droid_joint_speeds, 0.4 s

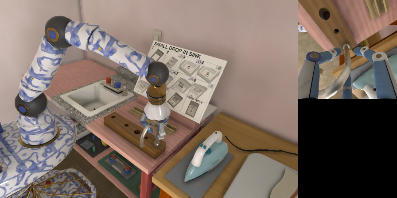R joints 59 25 -6 87 12 65 -7, 320 -435 842, 15 1 -99, 47 -88 6, 34, tips 0 -25 146, 22 12 146, -22 12 147. Torso joints 329. Base. Camera -183 -779 1340, 68 53 -51, 65 -76 6

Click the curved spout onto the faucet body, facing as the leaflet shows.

[0.00, 0.02, 0.00, 0.02, 0.00, -0.04, -0.01, 0.80, 0.000, 0.008, 0.000, -0.009, -0.005, 0.001, 0.010, -0.004, 0.002, 0.000, 0.000, 0.000, 0.000]
